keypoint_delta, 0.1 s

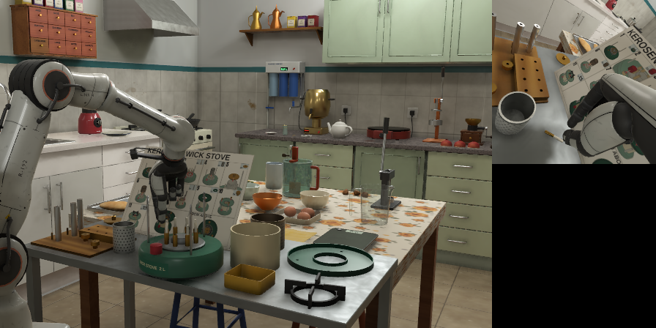R -248 389 1497, 0 100 0, -34 0 94, 0, tips 21 53 176, 23 80 178, 9 62 105, -14 57 94, -31 55 85. Base. Camera 483, 0 15 99, 100 -1 0

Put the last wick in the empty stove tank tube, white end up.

R504502505500500500499500500t499500500i500500500m500500500r499500500l501500500
